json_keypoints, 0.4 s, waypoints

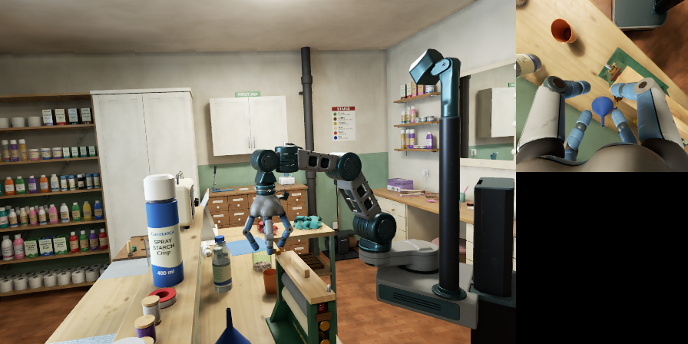R 368 492 248, 0 0 -100, -68 73 0, 60, tips 0 -40 157, 34 0 156, 0 40 158, -39 0 157. Base. Camera -197 1175 564, 65 -75 -10, -76 -65 -6
{"arm": {"points": [368.2, 491.5, 367.6, 395.4, 462.4, 247.5, 340.9, 521.1, 247.6], "thumb": [0.0, -39.6, 157.1], "index": [34.1, 0.0, 156.5], "middle": [0.0, 39.5, 157.8], "ring": [-39.4, 0.0, 157.1]}, "base": [0.0, 0.0, 0.000]}

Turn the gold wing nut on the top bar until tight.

{"arm": {"points": [353.0, 525.3, 367.7, 379.6, 495.6, 247.6, 326.4, 555.7, 247.8], "thumb": [0.0, -39.8, 157.2], "index": [42.1, 0.0, 158.1], "middle": [0.0, 39.9, 157.4], "ring": [-39.5, 0.0, 156.9]}}
